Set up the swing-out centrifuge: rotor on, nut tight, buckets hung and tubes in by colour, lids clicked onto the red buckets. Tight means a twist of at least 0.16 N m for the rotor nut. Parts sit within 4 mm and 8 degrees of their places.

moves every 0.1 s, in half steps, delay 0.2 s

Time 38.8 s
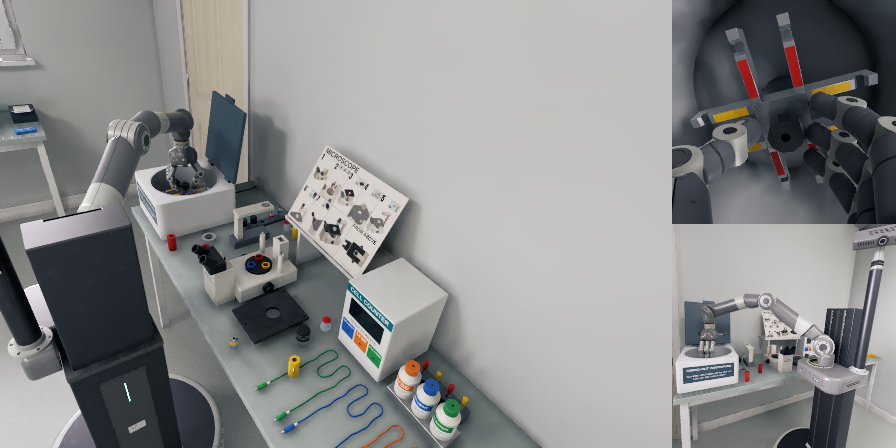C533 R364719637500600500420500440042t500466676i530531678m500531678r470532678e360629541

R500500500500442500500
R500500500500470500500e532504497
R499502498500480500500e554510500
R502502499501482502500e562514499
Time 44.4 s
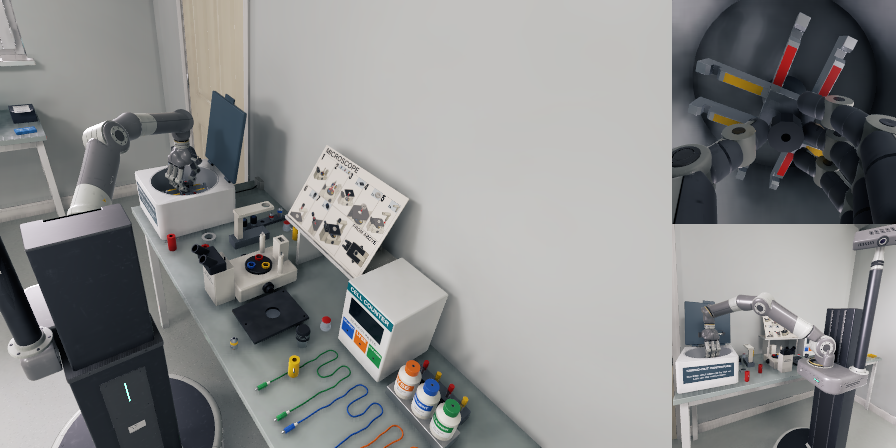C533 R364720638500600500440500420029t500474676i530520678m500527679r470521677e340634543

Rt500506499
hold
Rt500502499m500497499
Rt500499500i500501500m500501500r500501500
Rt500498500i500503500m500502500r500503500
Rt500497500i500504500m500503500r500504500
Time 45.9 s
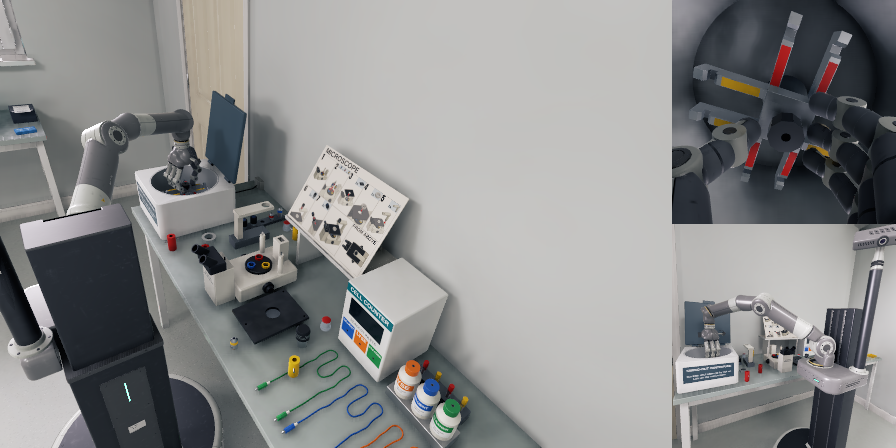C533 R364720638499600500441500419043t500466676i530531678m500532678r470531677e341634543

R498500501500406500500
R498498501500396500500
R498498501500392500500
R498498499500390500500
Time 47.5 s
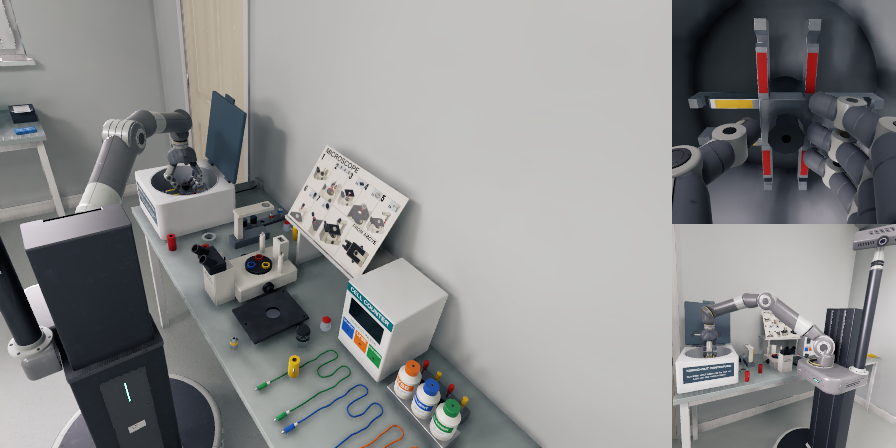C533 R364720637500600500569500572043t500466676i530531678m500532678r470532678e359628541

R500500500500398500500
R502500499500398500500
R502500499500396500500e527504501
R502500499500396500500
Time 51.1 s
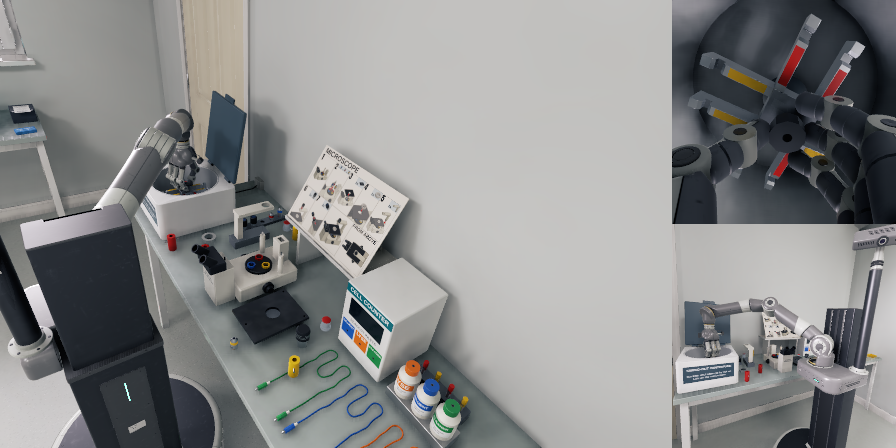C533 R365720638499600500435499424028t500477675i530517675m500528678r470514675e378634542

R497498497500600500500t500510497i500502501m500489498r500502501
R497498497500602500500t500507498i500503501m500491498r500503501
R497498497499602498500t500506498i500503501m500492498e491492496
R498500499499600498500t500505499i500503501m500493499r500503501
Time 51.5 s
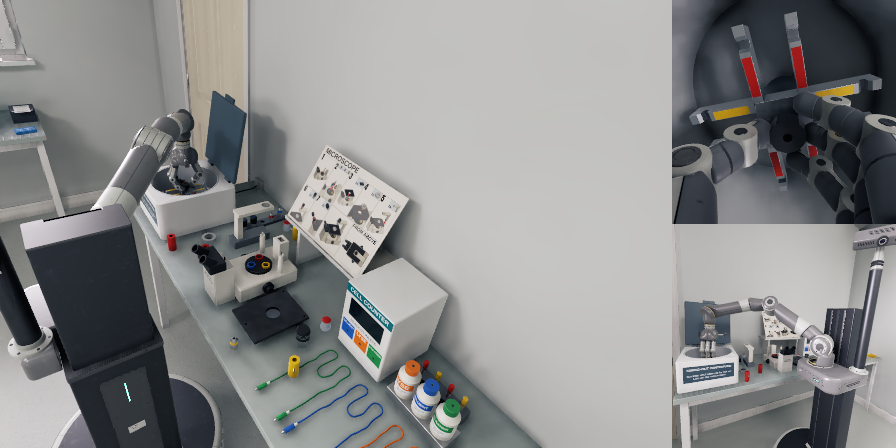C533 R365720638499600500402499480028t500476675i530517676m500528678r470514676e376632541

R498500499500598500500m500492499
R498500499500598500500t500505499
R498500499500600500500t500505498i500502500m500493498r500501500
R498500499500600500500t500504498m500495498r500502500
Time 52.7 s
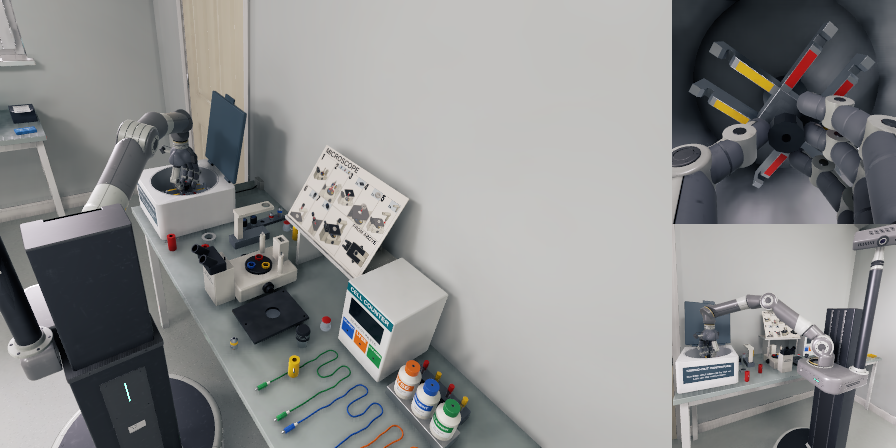C533 R364720637500600500551500586028t500476675i530519676m500527678r470516676e365629541

R501500502500604500500t500507498i500501501m500492498r500501501
R501500502500604500500t500506498m500493498
R501500502500604500500t500504499i500502501r500502500e485504504
R502500501500604500500t500503499i500502500m500494498r500503500
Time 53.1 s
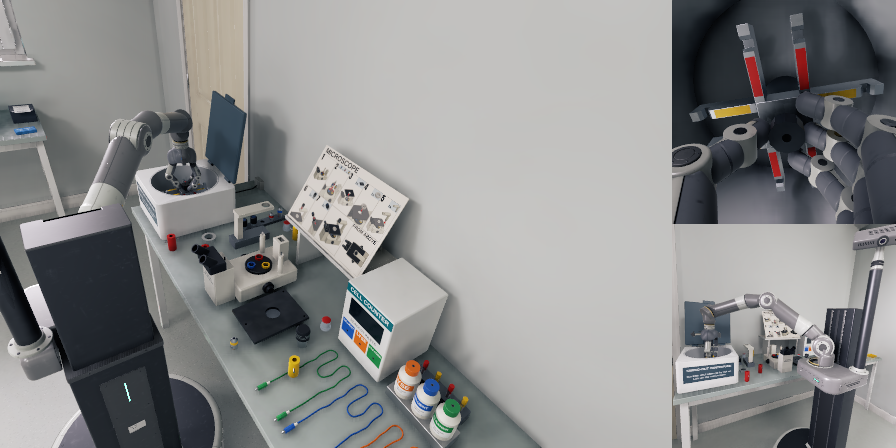C533 R364720637500600500599500514028t500476675i530520677m500527678r470516677e360628541

R502500501500602500500t500502500i500502501m500495499
R502500501500602500500m500494498
R502500501500604500500t500505498m500493498
R500500500499604498500t500506498i500499499r500499500
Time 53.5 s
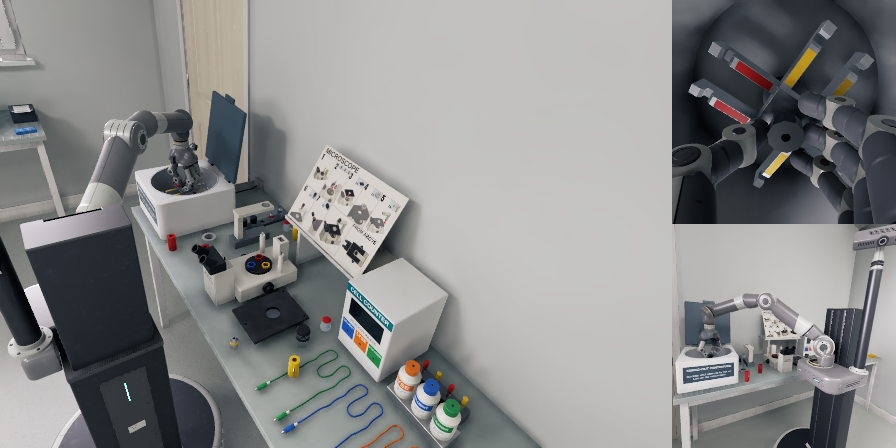C533 R364720638500600500580500440029t500474676i530522678m500527678r470519677e356629542

R500500500499604498500e482504503
R500500500500604500500
R502500499500604500500t500506498m500492498r500499500
R500500500500606500500
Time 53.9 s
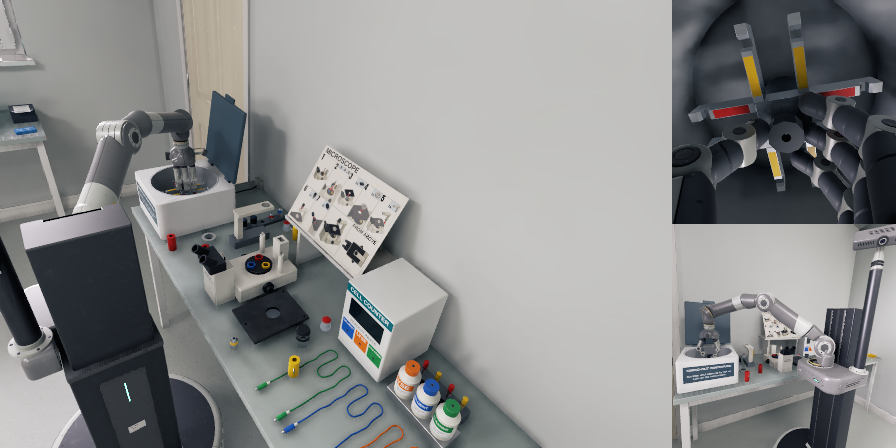C533 R364720638500600500522500403029t500475676i530521677m500527678r470518677e351630542

R499500498500586500500
R501500498500554500500
R499500498500536500500e472510504
R500500500500528500500e454522507
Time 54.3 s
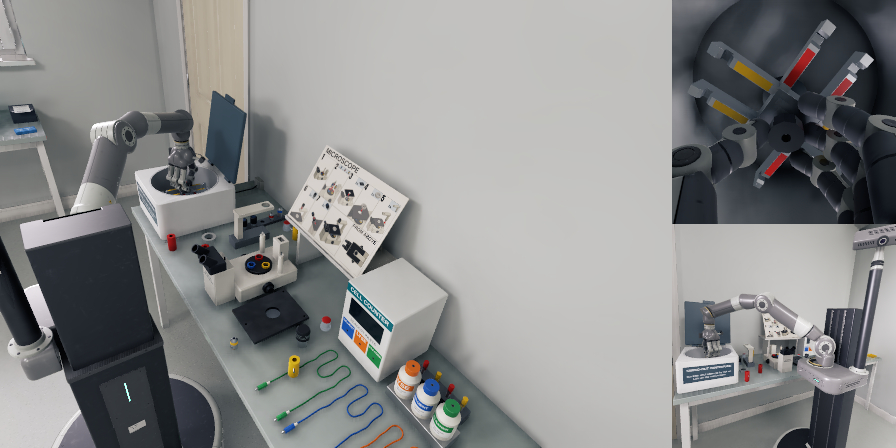C533 R364720638500600500455500411028t500475676i530521677m500527678r470518677e347631542

R498500501500516500500
R500498500500504500500
hold
hold
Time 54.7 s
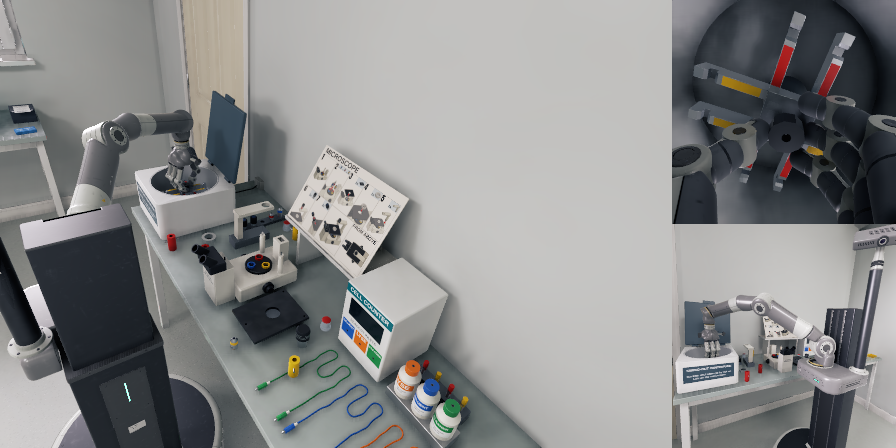C533 R364720638500600500440500420028t500475676i530521677m500527678r470518677e341634543

Rt500504499m500494499
Rt500501500m500498500
Rt500499500i500501500m500501500r500501500
Rt500498500i500503500m500502500r500503500
Rt500497500i500504500m500503500r500504500
Rt500495499i500505500m500504499r500506500
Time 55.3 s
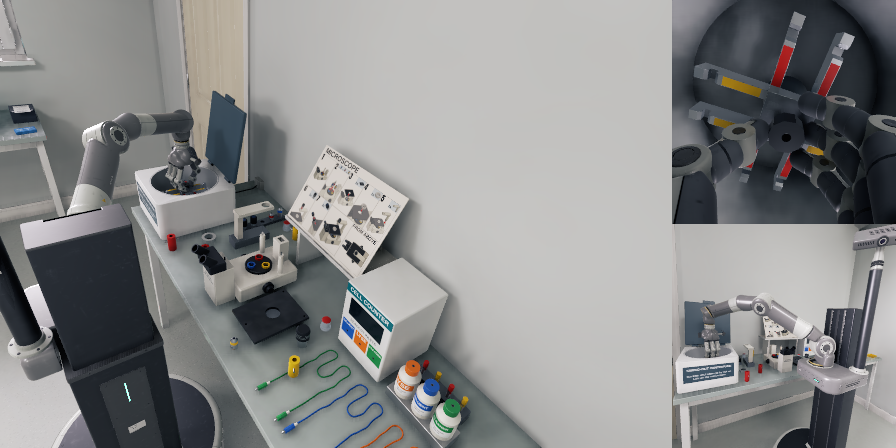C533 R364720638500600500441500419032t500474676i530522677m500529679r470518677e341634543

Rt500494500i500507501m500504500r500510501
Rt500495500i500506501m500501500r500509501
Rr500507501
Rt500498500
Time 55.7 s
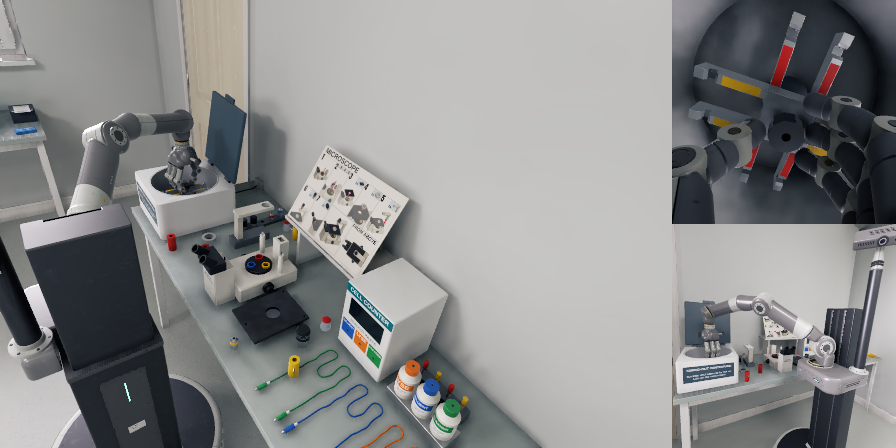C533 R364720638500600500441500419040t500469676i530528677m500532678r470526677e341634543

R500500500500494500500i500502500
R498500501500474500500
R498500501500448500500r500501500
R500500500500420500500
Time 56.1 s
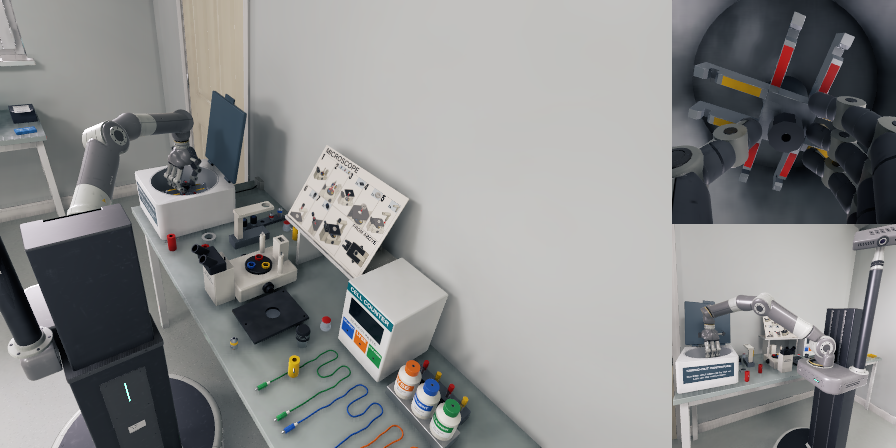C533 R364720638500600500445500417042t500467676i530531678m500532678r470531678e342634543

R500500500500400500500
R500498500500392500500
R498498501500392500500
R498500499500392500500
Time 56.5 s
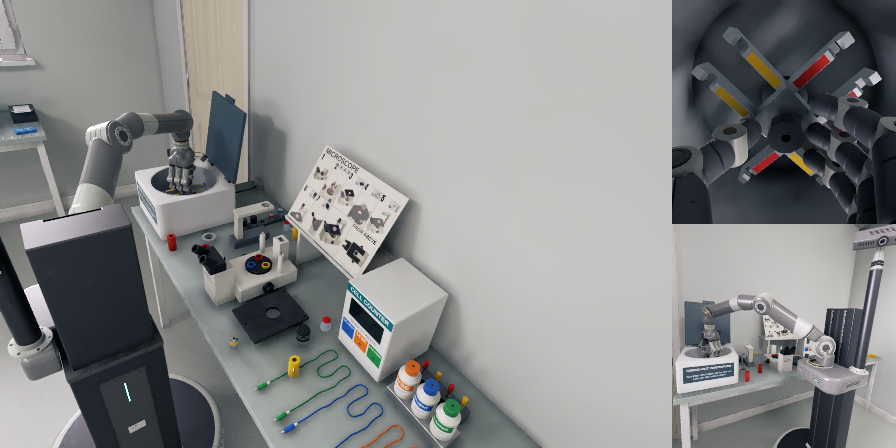C533 R364720638500600500516500401042t500467676i530532678m500531678r470531678e346632543

R498500499500392500500
R498500499501394502500
R499500498501396502500
R499500498500396500500
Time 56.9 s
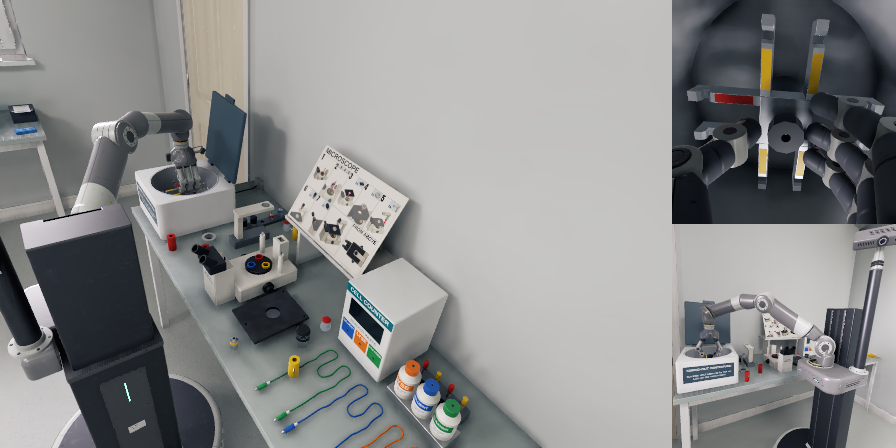C533 R364720638500600500577500437042t500467676i530532678m500531678r470531678e350630542

R499498498500396500500
R499498498500396500500
R501500498500396500500
R501500498500396500500
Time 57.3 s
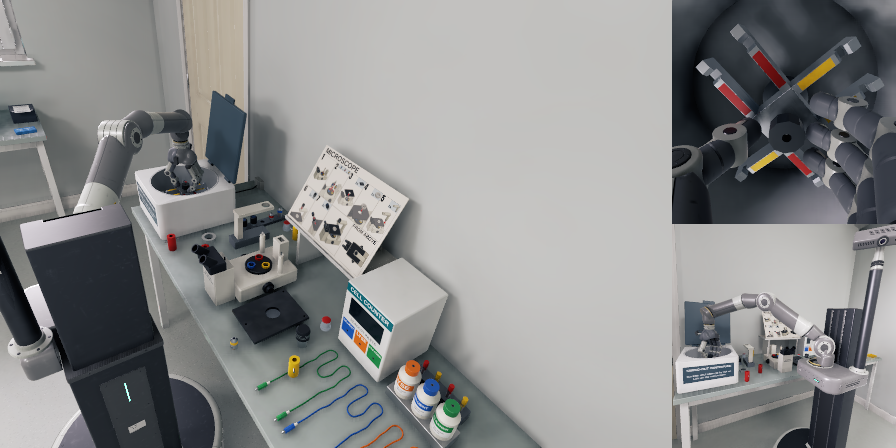C533 R364720637500600500599500511042t500467676i530532678m500531678r470531678e355629541

R499500498500398500500
R501500498500398500500e529498498
R501500498498396501500
R502500499498396501500
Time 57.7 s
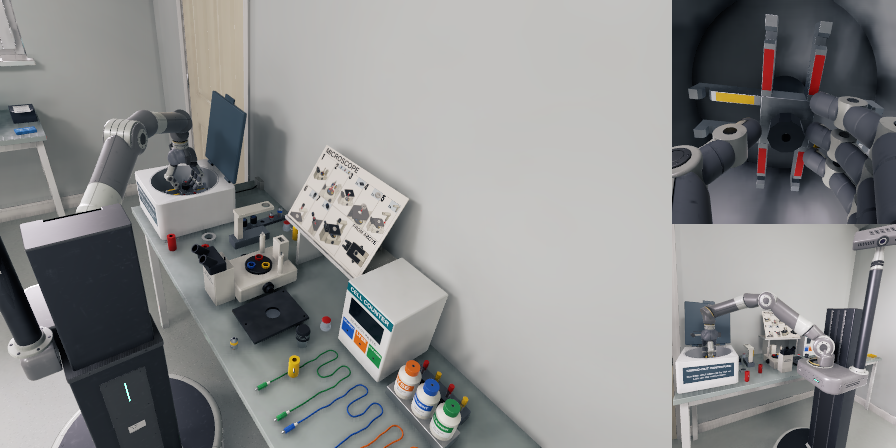C533 R364720637501600500554499584042t500467676i530532678m500531678r470532678e360628540

R502500499500396500500
R502500499500398500500
R502498499500398500500
R502500501500400500500
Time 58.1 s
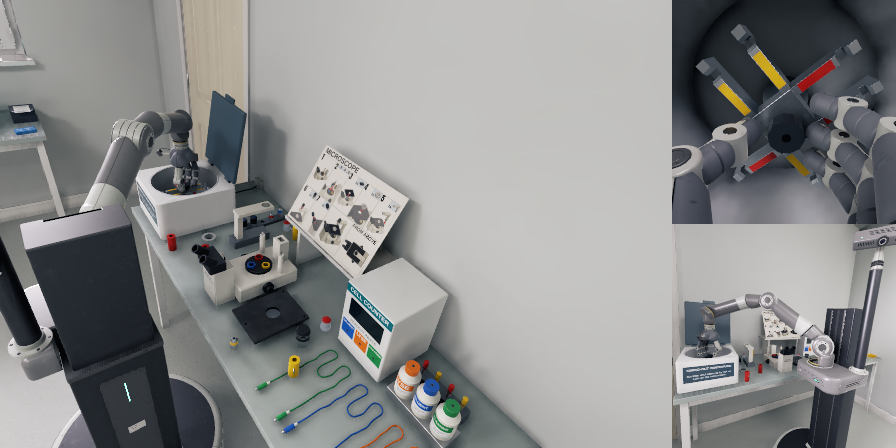C533 R364720637500600500487500599042t500467676i530532678m500531678r470532678e365628540

R502500501500400500500
R502500501500400500500
R501500502498402501500
R501500502498402501500
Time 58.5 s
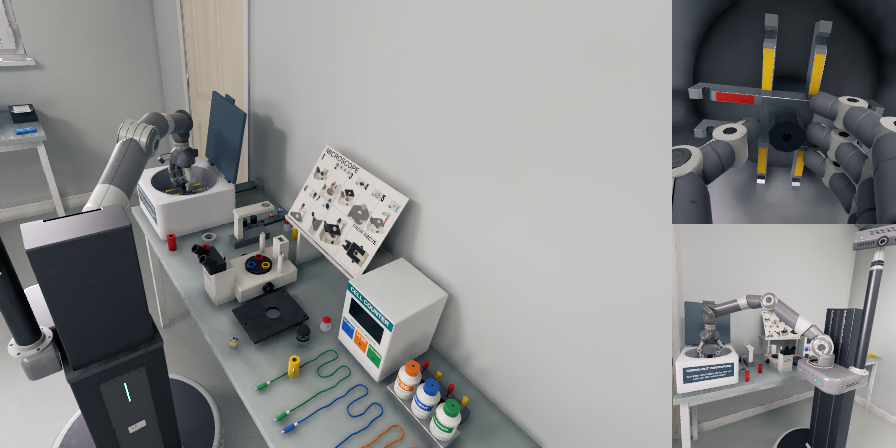C533 R365720637500600501422500562042t500467676i530532678m500531678r470532678e369629540

R501500502500400500500e523508502
R501500502500400500500
R501500502500402500500
R499500502500402500500
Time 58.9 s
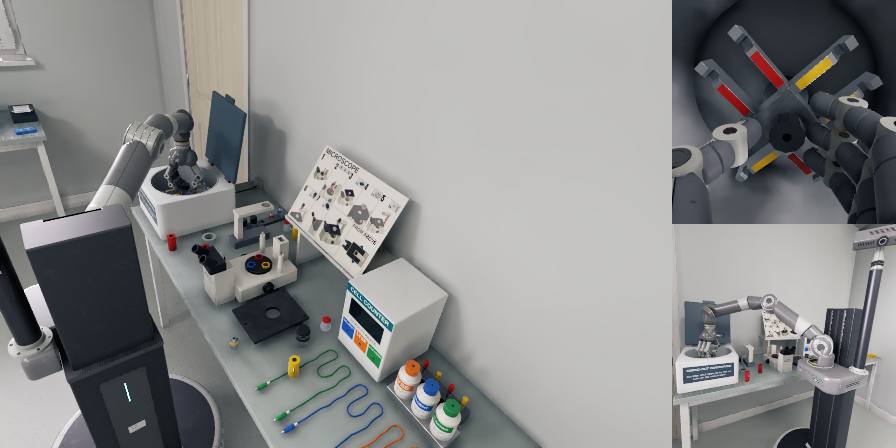C533 R365720637500600500400500492042t500467676i530532678m500531678r470532678e373631541

R497500503500400500500
R499500502500408500500
R498500501500440500500
R498500501500468500500
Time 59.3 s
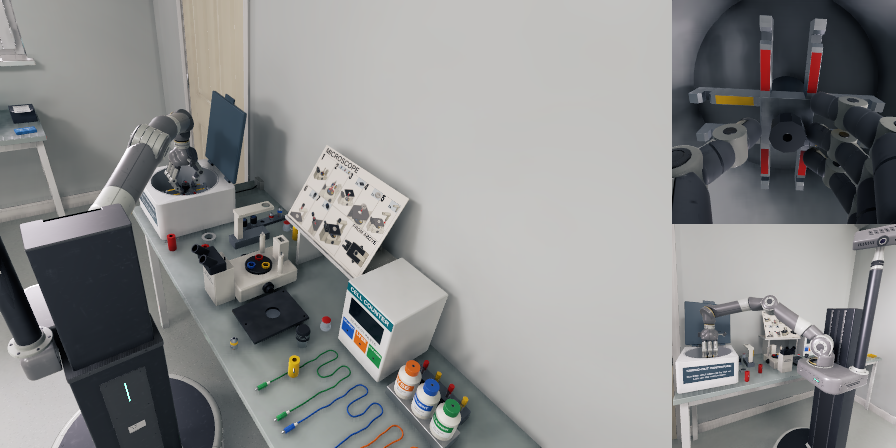C533 R365720638500600500439500421042t500467676i530532678m500531678r470532678e375633542

R500500500500480500500
R501500502500482500500
R500500500500482500500e519510501
R498500499500484500500e542524501
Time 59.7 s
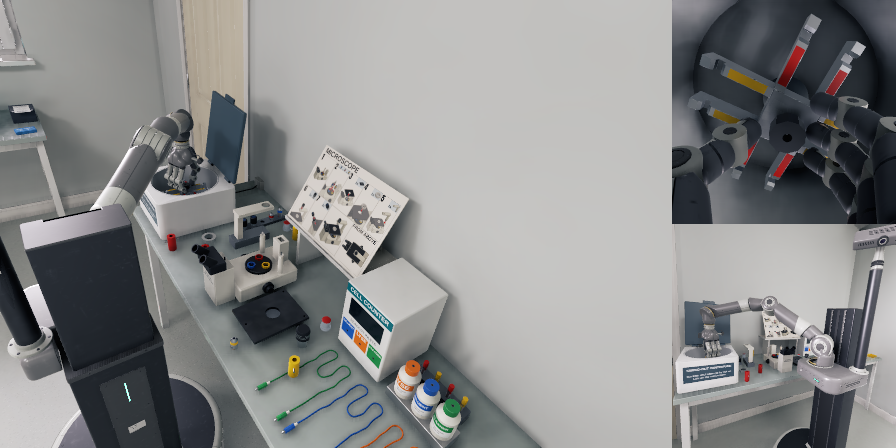C533 R365720638500600500455500411042t500467676i530532678m500531678r470532678e376633542

R502500499500490500500
Re516510500
hold
hold
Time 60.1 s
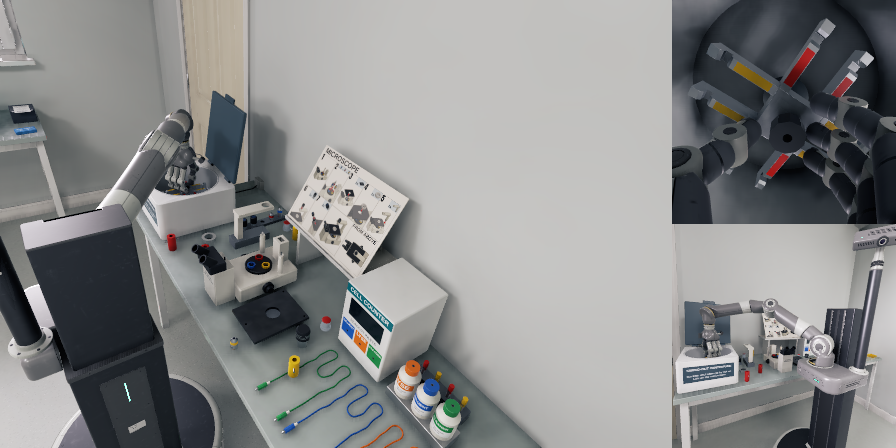C533 R365720638500600500464500407042t500467676i530532678m500531678r470532678e382637542

Rt500502500i500498500m500497500r500497500
R498498501t500511500i500490500m500488500r500489500
Rt500512500i500489500m500487500r500488500
Rt500511500i500489500m500500499r500489500
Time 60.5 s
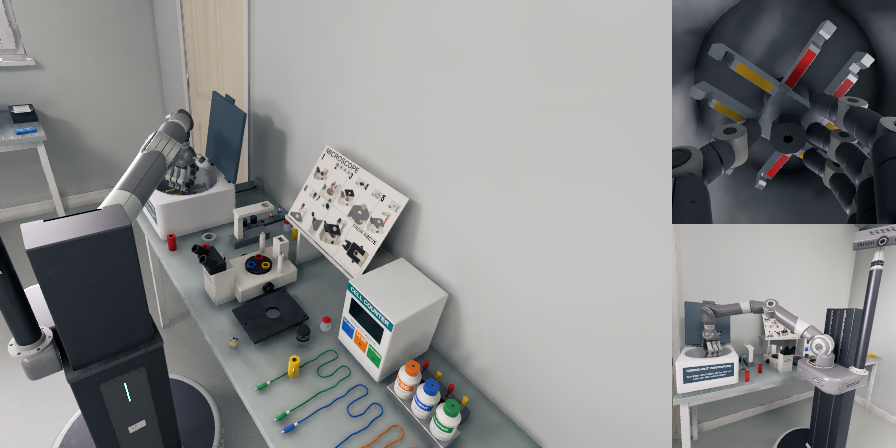C533 R365720638500600500464500407040t500467676i530531678m500530678r470530678e382637542

Rt500502498i500501499m500495497r500500499
Rt500512494i500498498m500488495r500498497
Rt500521489i500494496m500481494r500493495
Rt500523489i500491496m500480494r500491496
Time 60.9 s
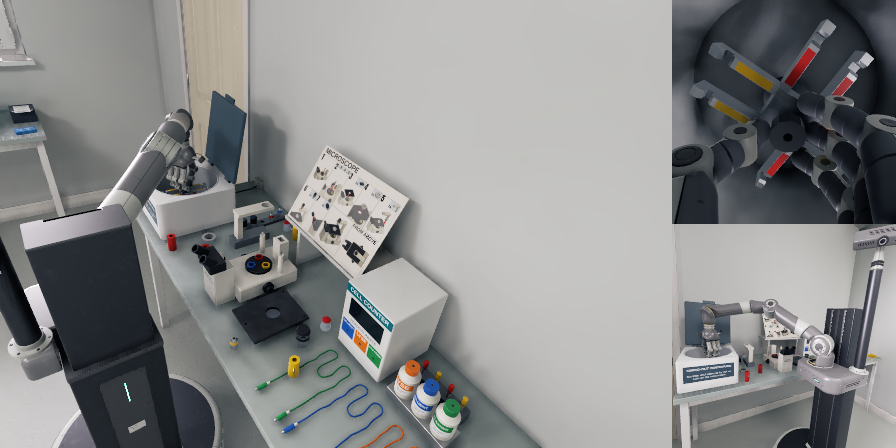C533 R364720638500600500464500407030t500476676i530522677m500529679r470520678e382637542

Rt500524490i500491498m500478494r500491498
R499498498500518500500m500477493
R499498496500544500500m500476493
R501498496502568499500t500523490i500497499m500474492r500497499
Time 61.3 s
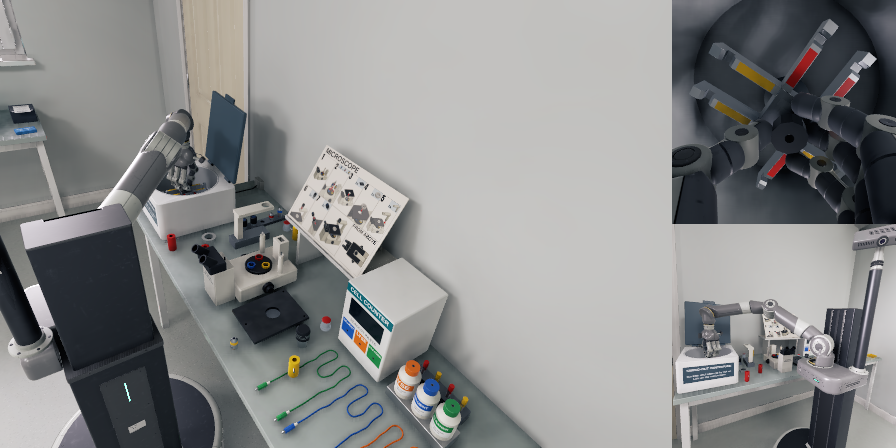C533 R365720638500600499462499407028t500479674i530513674m500530679r470511673e382637542

R500498494502588499500
R498498494500596500500
R498498494500598500500
R496498495502600499500e496488495
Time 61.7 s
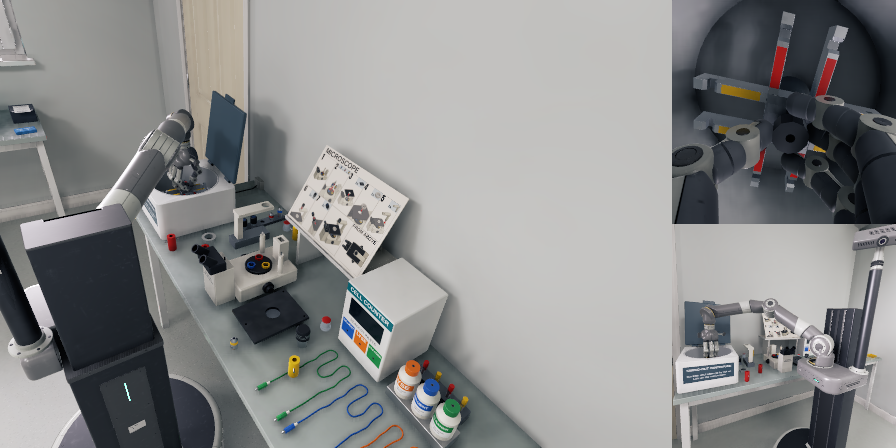C533 R365720638500600500414500448027t500479674i530509673m500530679r470508673e380635542

R496498495502598499500
R495498495500598500500
R495498497500598500500i500499500m500472492
R495498497500598500500
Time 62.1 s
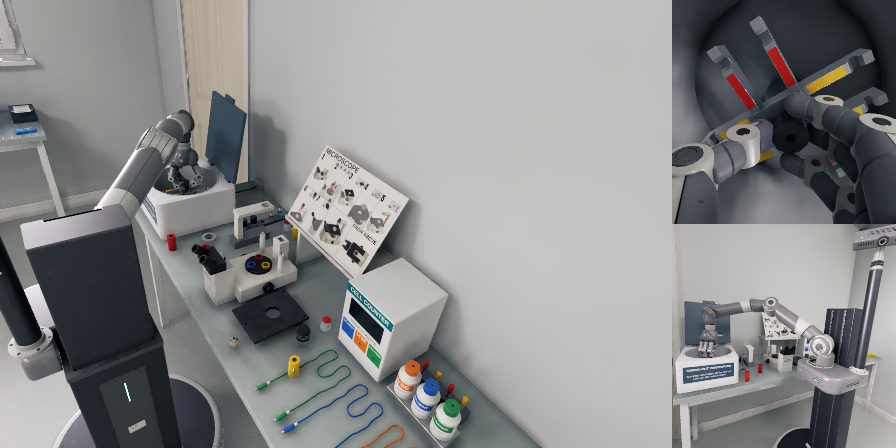C533 R366720637499600500402499520027t500479674i530509673m500530679r470508673e379633541

R494498500499598498500e487494499
R494498500499598498500
R494498500500598500500
R494500502500600500500
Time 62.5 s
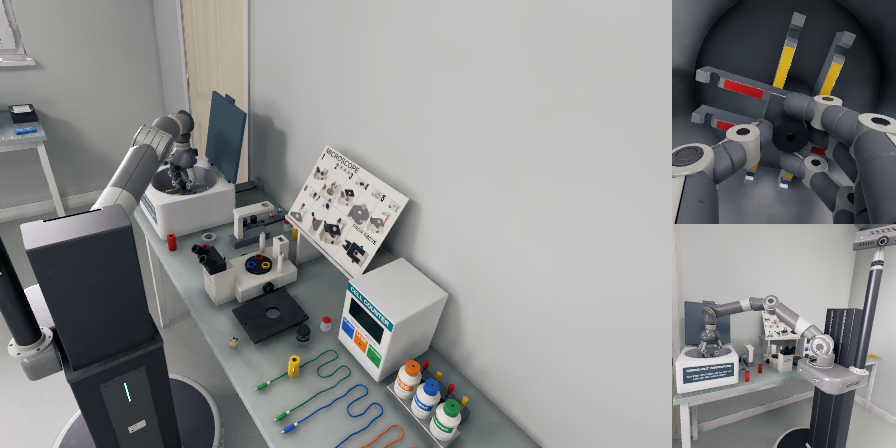C533 R365720636500600500441500581027t500479674i530509673m500530679r470508673e377631540

R495498504499602498500
R495498504499604498500
R495500505500604500500
R497500505500602500500e485502504
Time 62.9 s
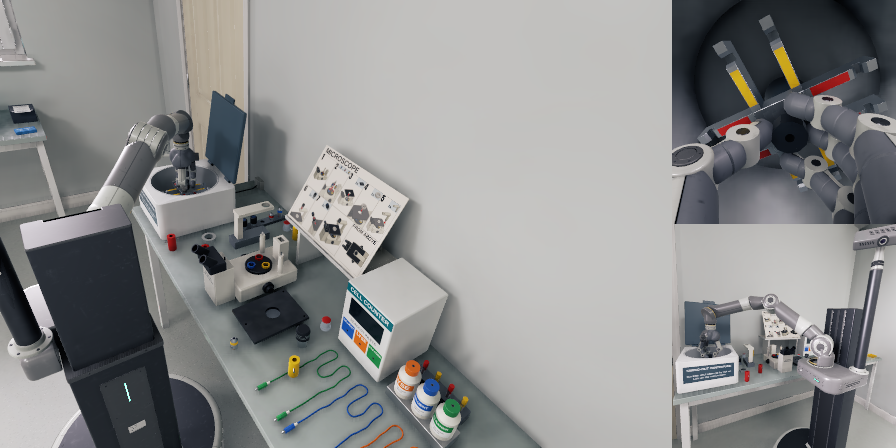C533 R364720636500600500504500600027t500479674i530508673m500529679r470508673e372629540

R497498505500602500500
R500500506500602500500
R500500506500602500500
R502500506500604500500
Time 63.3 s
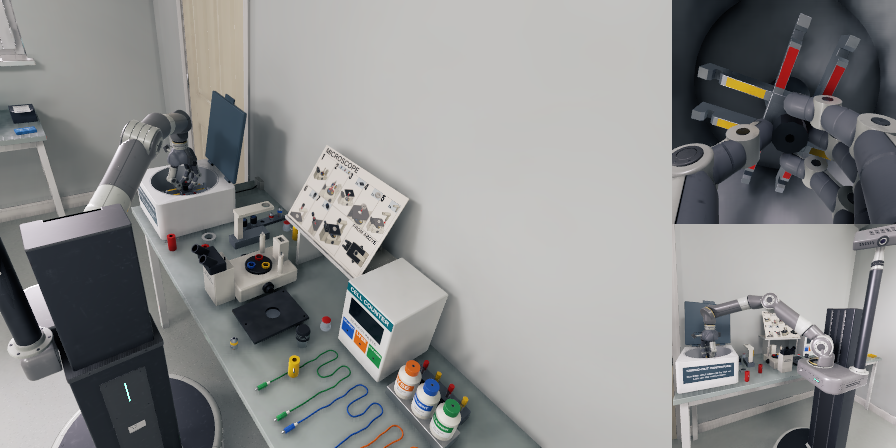C533 R363720636500600500573500569027t500479674i530508673m500530679r470508673e368629540

R502500506500604500500
R503500503500604500500e489504505
R505500503501604502500
R505500503501606502500t500523490i500499500m500471491r500498500
